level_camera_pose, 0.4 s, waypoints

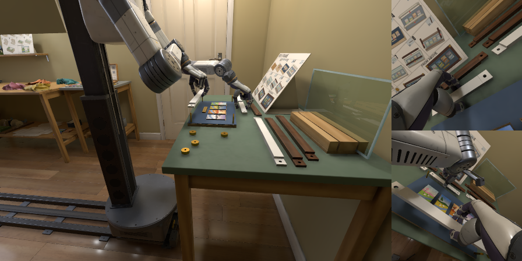R 10 177 853, 0 100 0, 98 0 -18, 21, tips 16 29 124, 24 65 125, 6 65 125, -11 43 56, -22 41 51. L 238 263 909, 1 100 1, -99 0 14, 32, tips 15 -23 124, 24 -70 126, 6 -70 125, -10 -41 66, -21 -39 59. Base. Camera 1078, -1 40 92, 100 3 0
R503544463500600500598500482021t500500500i500500500m500500500r500500500l500500500 L559566477501600501401500514032t500500500i500500500m500500500r500500500l500500500 B500500500

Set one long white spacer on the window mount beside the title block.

R500548467500600500598500482005t501521493i499490497m500490496r501499500l501499501 L559566477500600500401500513032t500500501l501500499
